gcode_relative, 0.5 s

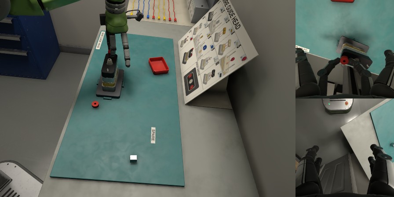R 522 92 190, 0 0 -100, 0 100 0, 126, tips 18 -74 147, 18 74 147, -18 74 147, -18 -74 147. L 311 648 141, -1 0 -100, 74 -67 0, 126, tips 18 99 131, 18 -103 129, -18 -18 150, -18 17 149. Base. Camera 662 178 580, -25 59 -77, 86 50 11

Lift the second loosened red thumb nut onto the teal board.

T2 G91 G1 X-14.8 Y4.7 Z-0.3 A0.5 B0.0 C50.0 S126.1
